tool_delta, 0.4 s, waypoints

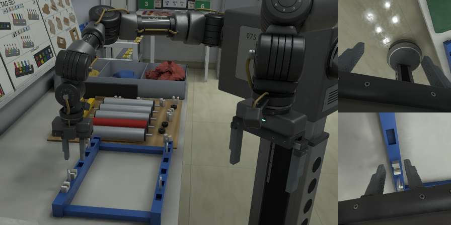R -269 587 1020, -1 100 0, 100 1 -3, 36. L 179 358 590, 0 100 0, -68 0 73, 110. Base. Camera 691, 1 39 92, 100 -3 0

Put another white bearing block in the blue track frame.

R597504489500500449500 L500500500 B500500500
